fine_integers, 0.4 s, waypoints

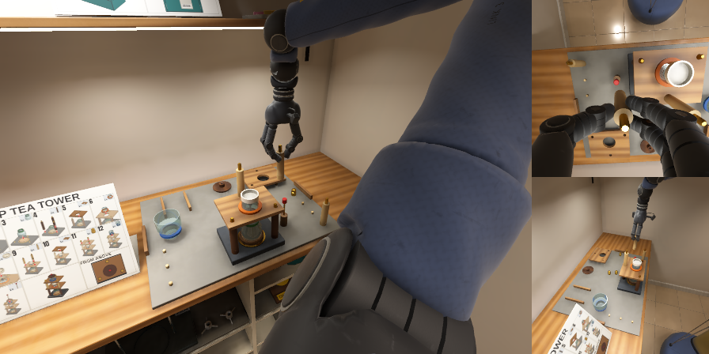R 383 -742 1125, 0 -1 -100, 67 74 0, 14, tips 0 -18 176, 15 16 178, -15 19 178. Base. Head -62 32. Camera 93 -88 1483, 40 -75 -53, -88 -47 0
38313,-74179,112496,11324,29229,-123,1353,0,-1841,17594,1517,1640,17803,-1517,1885,17793,0,0,0,-10826,5574

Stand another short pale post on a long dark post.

42700,-58320,115356,11328,29283,47,0,0,-1070,17318,1517,1138,17602,-1517,1181,17589,5,12,0,-10801,5582
